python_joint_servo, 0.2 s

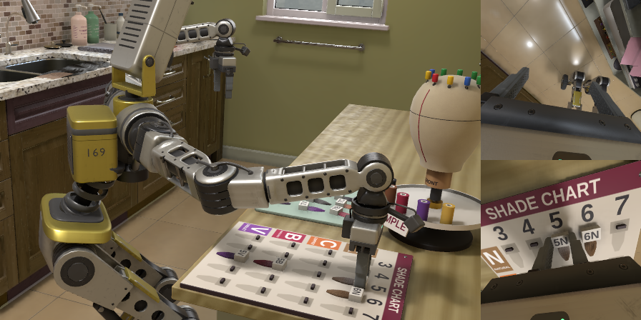R joints 78 82 -60 56 -102 104 13, 350 -664 29, 0 -1 -100, -65 -76 0, 29. L joints 148 57 -128 93 119 -102 29, 405 343 179, 0 0 -100, 0 -100 0, 110. Torso joints 222. Base. Camera -238 -1503 568, 35 89 -31, 94 -35 5
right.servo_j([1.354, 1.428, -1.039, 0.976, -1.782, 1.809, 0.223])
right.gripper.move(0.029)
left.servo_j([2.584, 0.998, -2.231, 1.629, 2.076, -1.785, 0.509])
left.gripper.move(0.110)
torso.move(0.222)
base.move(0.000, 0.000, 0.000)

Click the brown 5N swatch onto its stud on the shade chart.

right.servo_j([1.364, 1.419, -1.035, 0.964, -1.795, 1.824, 0.218])
right.gripper.move(0.000)
left.servo_j([2.584, 0.999, -2.231, 1.629, 2.075, -1.784, 0.508])
torso.move(0.223)
